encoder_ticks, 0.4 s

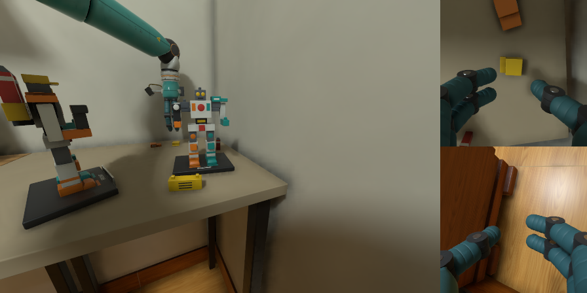R joints 41 -11 146 43 86 23 88, -127 -243 275, -62 -1 -78, 52 74 -42, 25, tips 0 -22 145, 12 21 147, -12 21 147. L joints 123 63 -107 59 -65 78 42, 650 335 853, 0 0 -100, 91 41 0, 35, tips 0 26 146, 12 -25 146, -12 -25 147. Torso joints 370. Base. Head 16 17. Camera 183 26 938, 92 27 -29, 28 -96 0
2517,1918,3713,2543,3027,2315,3054,25,0,-22,145,12,21,147,-12,21,147,3451,2762,836,2718,1307,2931,2520,35,0,26,146,12,-25,146,-12,-25,147,370,0,0,2048,2233,2243

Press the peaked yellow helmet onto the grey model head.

2517,1918,3713,2542,3027,2315,3053,26,0,-21,146,12,21,147,-12,21,147,3413,2751,837,2720,1299,2892,2522,35,0,26,146,12,-26,146,-12,-26,147,370,0,0,2048,2232,2243
